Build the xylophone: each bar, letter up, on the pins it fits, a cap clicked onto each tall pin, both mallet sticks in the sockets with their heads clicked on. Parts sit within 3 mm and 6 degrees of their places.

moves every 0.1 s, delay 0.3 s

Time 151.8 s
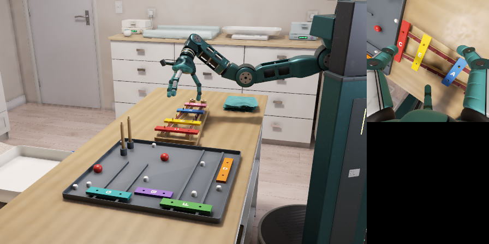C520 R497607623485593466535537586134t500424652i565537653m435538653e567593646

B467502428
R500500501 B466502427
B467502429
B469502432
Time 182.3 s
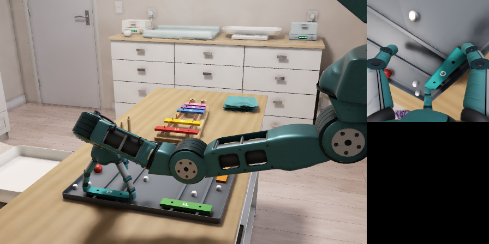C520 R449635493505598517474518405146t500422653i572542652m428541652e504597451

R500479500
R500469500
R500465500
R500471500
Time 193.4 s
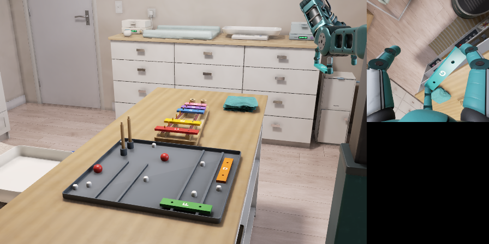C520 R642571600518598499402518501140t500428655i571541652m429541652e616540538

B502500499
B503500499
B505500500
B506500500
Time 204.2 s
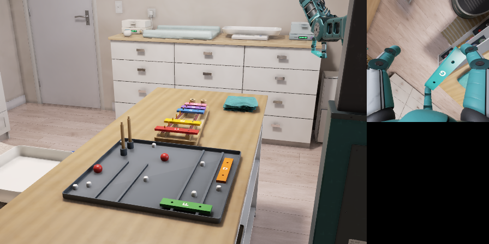C520 R663571673518598499402518501140t500428655i571541652m429541652e636540611

B506500500
B505500500
B504500500
hold
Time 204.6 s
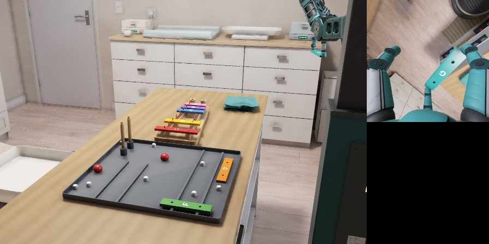C520 R664571677518598499402518501140t500428655i571541652m429541652e637540615

hold
B502500500
B505500500
B508500500
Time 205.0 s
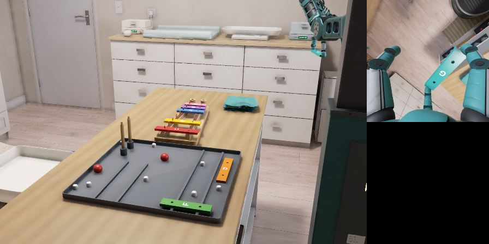C520 R664571678518598499402518501140t500428655i571541652m429541652e638540617

B510500500
B512500500
B513500500
B514500500
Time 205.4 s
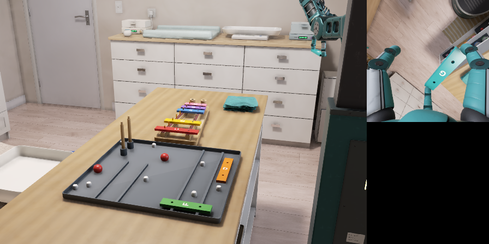C520 R665571680518598499402518501140t500428655i571541652m429541652e638540618

B516500500
B517500500
B516500500
B516500500
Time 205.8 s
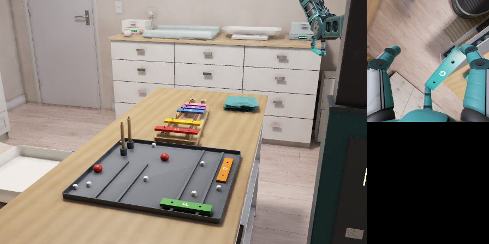C520 R666571685518598499402518501140t500428655i571541652m429541652e640540624

B515500500
B514500500
B512500500
B510500500
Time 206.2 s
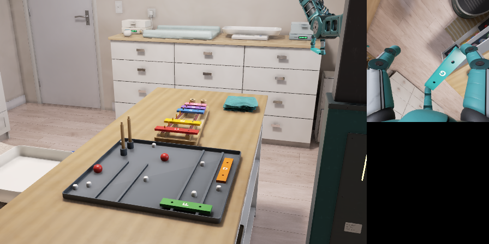C520 R668571693518598499402518501140t500428655i571541652m429541652e642540631

B508500500
B506500500
hold
B501500502
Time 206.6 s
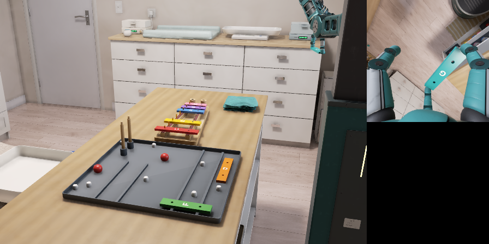C520 R670571697518598499402518501140t500428655i571541652m429541652e643540636

B500500507
B501500515
B502500524
B503500532
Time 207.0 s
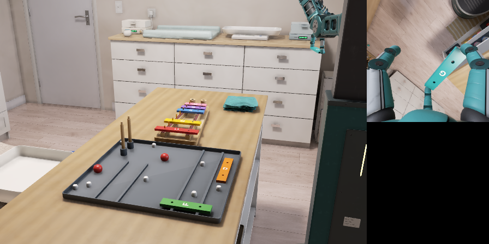C520 R669571699518598499402518501140t500428655i571541652m429541652e644540637

R498500501 B503500540
B504500546
B504500552
B505500559
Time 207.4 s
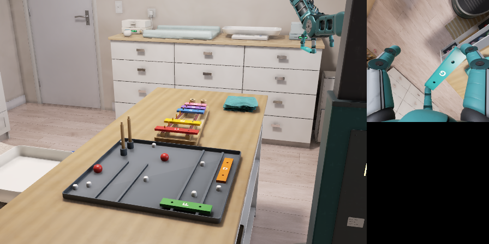C520 R657571701517598501402517493140t500428655i571541652m429541652e637540638

B505500565
R499500500 B506500569
B506500573
B507500577
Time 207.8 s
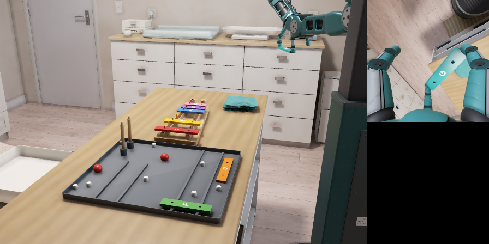C520 R629571703517598504404517477140t500428655i571541652m429541652e621540638

B507501580
B507501582
B506501583
R500500499 B507501584
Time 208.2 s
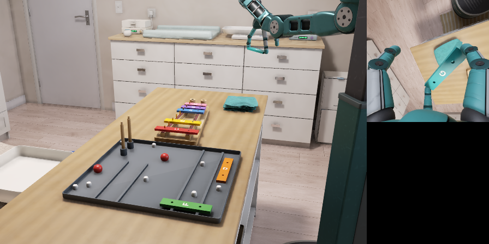C520 R592571699516598507412518456140t500428655i571541652m429541652e599540634

B507501584
B507501582
B506501580
B506501577
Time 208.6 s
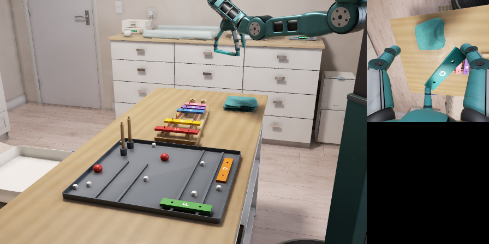C520 R553571685514598511425518436140t500428655i571541652m429541652e576540624

B506501573
B506501569
B506501564
B505500559
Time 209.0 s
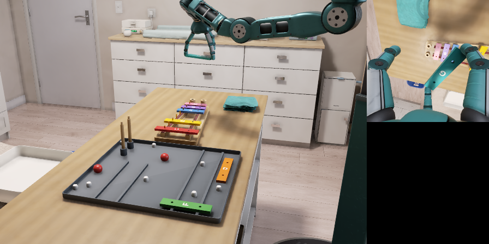C520 R520571662511598514443518420140t500428655i571541652m429541652e557540608

B504500553
B503500546
R501499501 B503500539
B503500532
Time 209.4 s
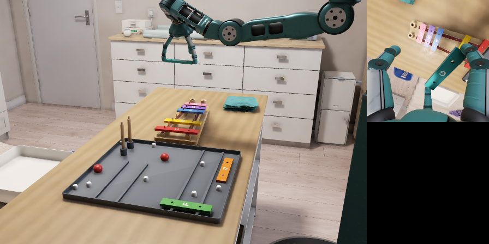C520 R498571640508598516459518411140t500428655i571541652m429541652e544540593

B502500524
B501500516
R501500501 B501500508
hold
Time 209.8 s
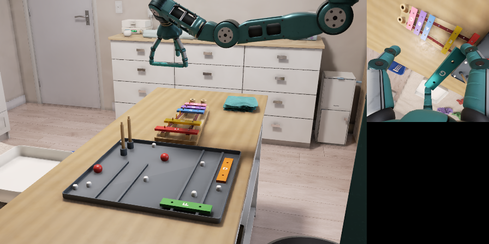C520 R487571624506598517469518406140t500428655i571541652m429541652e538540582

R501500501
hold
hold
hold
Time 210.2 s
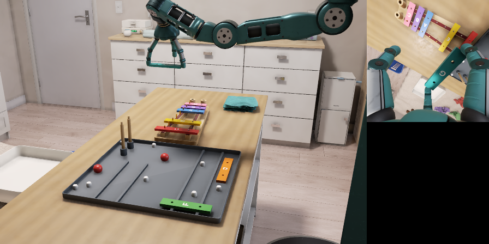C520 R485571622506598517471518406140t500428655i571541652m429541652e537540579

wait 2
R504508503
R508517506
R514529510500499500500
R518539514
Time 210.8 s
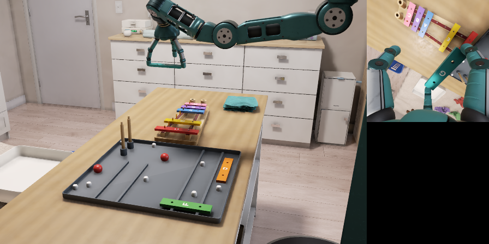C520 R486571622506598517471518406140t500428655i571541652m429541652e537540579

R523549517499499500500
R525553519499498500500
R526555519499498500500
R525553518499498500500
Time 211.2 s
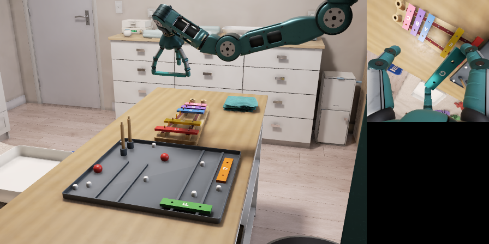C520 R491582626505598517472518406140t500428655i571541652m429541652e541554581

R522547516
R518541512
R511529508500500500500
R506517504
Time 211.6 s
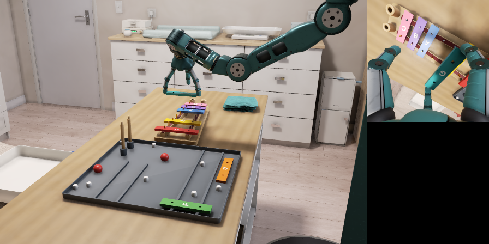C520 R502606634505599515475516405140t500428655i571541652m429541652e553572584

R502508502
R501504500
R500501500
hold
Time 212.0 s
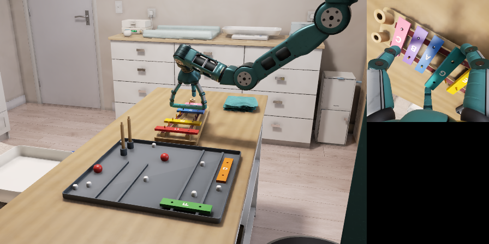C520 R507619638505599515475515404140t500428655i571541652m429541652e559579585

R500500500
hold
hold
hold
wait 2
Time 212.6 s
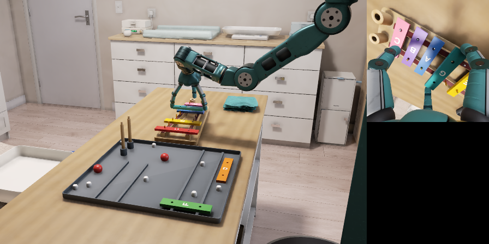C520 R508620638505599515475516404140t500428655i571541652m429541652e559579585

R500503500500499500500
R499506501499499500500
R499509500
R500509500
R500509500
R500508500
R500507500
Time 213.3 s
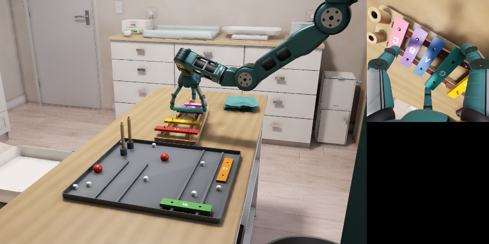C520 R507622638505599514476515404140t500428655i571541652m429541652e559579585

R501506500
R500504500
hold
hold
